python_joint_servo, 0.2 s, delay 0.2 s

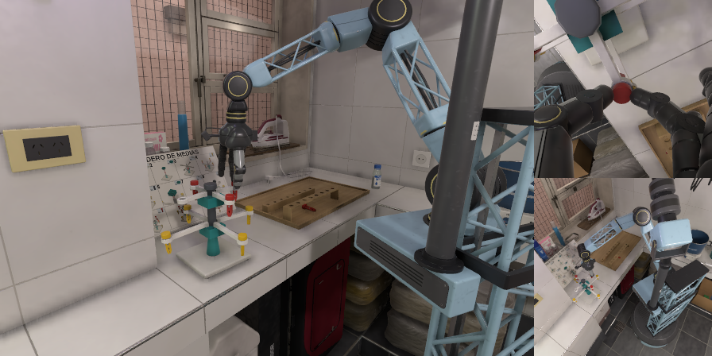R joints -7 31 61 105 -32 61 84, 435 495 239, 2 3 -100, 100 -7 2, 18, tips 0 -23 175, 30 95 177, 0 18 176, -30 94 177. Torso joints 501. Base. Camera -460 728 503, 90 -34 -27, -35 -94 1
arm.servo_j([-0.122, 0.543, 1.070, 1.825, -0.556, 1.068, 1.463])
arm.gripper.move(0.018)
arm.move_thumb(0.000, -0.023, 0.175)
arm.move_index(0.030, 0.095, 0.177)
arm.move_middle(0.000, 0.018, 0.176)
arm.move_ring(-0.030, 0.094, 0.177)
torso.move(0.501)
base.move(0.000, 0.000, 0.000)

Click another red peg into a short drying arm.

arm.servo_j([-0.128, 0.550, 1.071, 1.807, -0.552, 1.097, 1.444])
arm.gripper.move(0.003)
arm.move_thumb(0.000, -0.013, 0.172)
arm.move_index(0.030, 0.094, 0.177)
arm.move_middle(0.000, 0.003, 0.171)
